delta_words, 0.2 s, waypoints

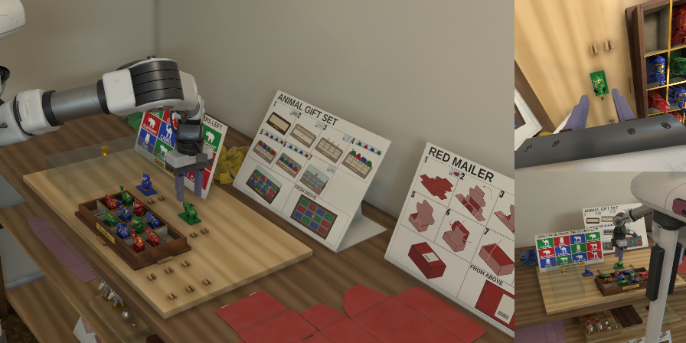R -126 822 1516, 0 100 0, -79 0 -62, 41. Base. Camera 913, 2 44 90, 100 -5 0

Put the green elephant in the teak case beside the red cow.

R down 12 B500500500
